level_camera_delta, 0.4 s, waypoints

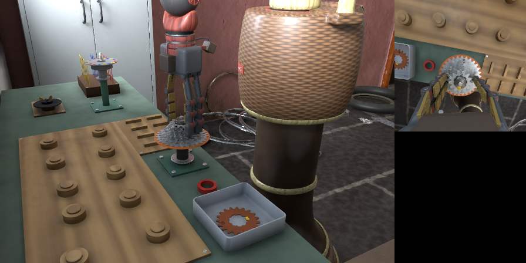R -36 312 749, 0 100 0, -64 0 77, 72. Camera 421, 0 41 91, 100 0 0

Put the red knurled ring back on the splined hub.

R500499500500500500514
